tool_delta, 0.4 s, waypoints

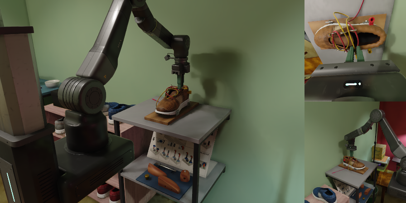R 141 315 1189, 0 100 0, 58 0 82, 8. Base. Camera 1253, -1 32 95, 100 3 0

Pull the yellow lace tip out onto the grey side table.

R500500499500500500509 B500500500
